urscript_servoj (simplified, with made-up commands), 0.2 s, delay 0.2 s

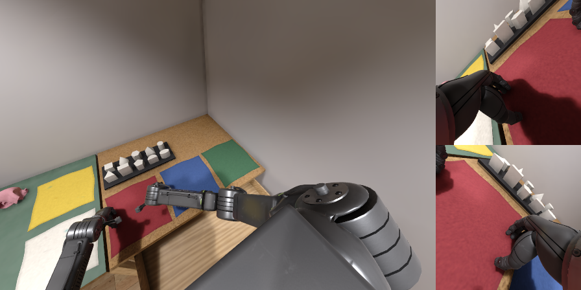R joints 32 -1 -55 62 -5 -60 58, 547 32 792, 0 0 -100, 100 0 0, 50, tips 13 8 104, 18 71 105, 3 70 105, -11 71 102, -23 73 92. L joints 15 24 -26 81 14 -51 24, 547 231 793, 0 0 -100, -100 0 0, 51, tips 13 -8 105, 18 -71 105, 3 -71 105, -10 -72 102, -23 -73 91. Torso joints 825. Base. Camera 120 -43 1495, 58 -38 -72, -55 -84 0
right: servoj([0.5554, -0.0132, -0.9623, 1.0794, -0.0957, -1.0418, 1.0064])
right: rq_move(96)
right: set_thumb([0.013, 0.008, 0.104])
right: set_index([0.018, 0.071, 0.105])
right: set_middle([0.003, 0.070, 0.105])
right: set_ring([-0.011, 0.071, 0.102])
right: set_little([-0.023, 0.073, 0.092])
left: servoj([0.2682, 0.4200, -0.4462, 1.4117, 0.2380, -0.8934, 0.4276])
left: rq_move(95)
left: set_thumb([0.013, -0.008, 0.105])
left: set_index([0.018, -0.071, 0.105])
left: set_middle([0.003, -0.071, 0.105])
left: set_ring([-0.010, -0.072, 0.102])
left: set_little([-0.023, -0.073, 0.091])
set_torso([0.825])
set_base([0.000, 0.000, 0.0000])

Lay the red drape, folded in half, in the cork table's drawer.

right: servoj([0.5511, -0.0131, -0.9668, 1.0765, -0.1125, -1.0291, 1.0207])
right: rq_move(131)
right: set_thumb([0.013, 0.014, 0.104])
right: set_index([0.018, 0.065, 0.105])
right: set_middle([0.003, 0.065, 0.105])
right: set_ring([-0.011, 0.066, 0.102])
right: set_little([-0.023, 0.069, 0.092])
left: servoj([0.2684, 0.4134, -0.4444, 1.4035, 0.2271, -0.8909, 0.4360])
left: rq_move(126)
left: set_thumb([0.013, -0.013, 0.105])
left: set_index([0.018, -0.066, 0.105])
left: set_middle([0.003, -0.067, 0.105])
left: set_ring([-0.010, -0.067, 0.102])
left: set_little([-0.023, -0.067, 0.091])
set_base([0.000, 0.000, -0.0001])
